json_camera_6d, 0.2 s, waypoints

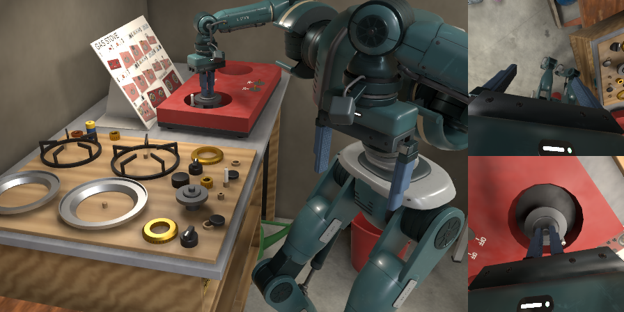R -84 -205 1373, 0 88 48, -78 30 -55, 14. L 167 34 597, 0 87 49, -64 -37 67, 110. Base. Camera 586, 0 -88 -48
{"right": {"position": [-0.084, -0.205, 1.373], "rotation": [0.631, 0.375, -0.679, -0.776, 0.305, -0.553], "gripper": 0.014}, "left": {"position": [0.167, 0.034, 0.597], "rotation": [-0.765, 0.311, -0.564, -0.644, -0.373, 0.668], "gripper": 0.110}, "base": [0.000, 0.000, 0.000]}

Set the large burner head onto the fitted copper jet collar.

{"right": {"position": [-0.084, -0.200, 1.375], "rotation": [0.631, 0.376, -0.679, -0.776, 0.305, -0.553], "gripper": 0.000}, "left": {"position": [0.167, 0.033, 0.597], "rotation": [-0.765, 0.310, -0.564, -0.644, -0.373, 0.668], "gripper": 0.110}, "base": [0.000, 0.000, 0.000]}
